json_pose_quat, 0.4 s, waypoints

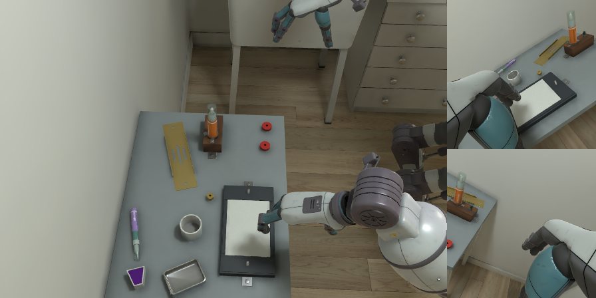R 598 65 178, 0 0 -100, 100 0 0, 119, tips 21 -14 152, 30 130 154, 6 130 155. L 540 603 119, -3 -11 -99, -100 -5 3, 119, tips 21 13 152, 30 -130 154, 6 -130 154. Base. Camera 608 1097 1054, 12 -57 -81, -98 -20 0
{"right": {"position": [0.598, 0.065, 0.178], "rotation": [0.000, 0.707, 0.707, 0.000], "gripper": 0.119, "thumb": [0.021, -0.014, 0.152], "index": [0.030, 0.130, 0.154], "middle": [0.006, 0.130, 0.155]}, "left": {"position": [0.540, 0.603, 0.119], "rotation": [0.048, 0.726, -0.686, 0.026], "gripper": 0.119, "thumb": [0.021, 0.013, 0.152], "index": [0.030, -0.130, 0.154], "middle": [0.006, -0.130, 0.154]}, "base": [0.000, 0.000, 0.000]}

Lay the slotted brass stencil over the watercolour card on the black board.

{"right": {"position": [0.598, 0.065, 0.177]}, "left": {"position": [0.665, 0.505, 0.089], "rotation": [0.091, 0.756, -0.647, 0.037]}}
